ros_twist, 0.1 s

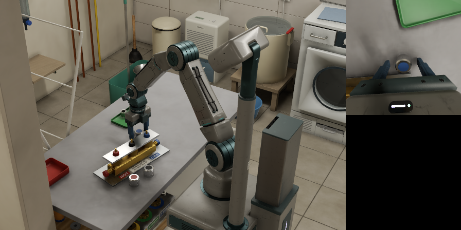R 543 -126 23, -1 0 -100, -18 -98 0, 76. Base. Camera -638 1404 1387, 46 -70 -55, -84 -55 0

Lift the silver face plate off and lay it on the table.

twist: {linear: {x: -0.009, y: 0.016, z: 0.177}, angular: {x: 0.00, y: 0.00, z: -0.57}}
gripper: {position: 0.076}
cmd_vel: {linear: {x: 0.000, y: 0.000}, angular: {z: 0.00}}
